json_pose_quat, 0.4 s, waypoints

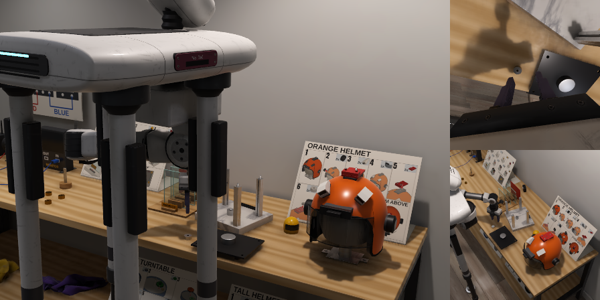R 484 167 99, -1 -1 -100, 58 -82 0, 44. Base. Camera -840 -854 752, 80 55 -26, 57 -82 2
{"arm": {"position": [0.484, 0.167, 0.099], "rotation": [0.000, 0.953, 0.302, -0.008], "gripper": 0.044}, "base": [0.000, 0.000, 0.000]}

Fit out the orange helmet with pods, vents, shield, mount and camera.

{"arm": {"position": [0.458, 0.181, 0.056], "rotation": [-0.002, 0.951, 0.309, 0.000]}}
